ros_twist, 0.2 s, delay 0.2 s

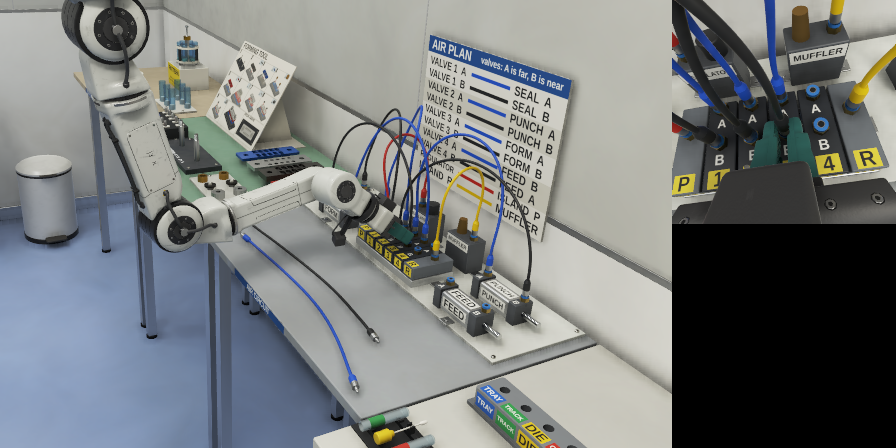R 875 -260 933, 72 -33 -61, -41 -91 2, 12. Base. Camera -377 -982 1615, 73 53 -42, 61 -79 5

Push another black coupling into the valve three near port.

twist: {linear: {x: 0.000, y: 0.000, z: -0.002}, angular: {x: 0.00, y: 0.00, z: 0.00}}
gripper: {position: 0.027}
cmd_vel: {linear: {x: 0.000, y: 0.000}, angular: {z: 0.00}}
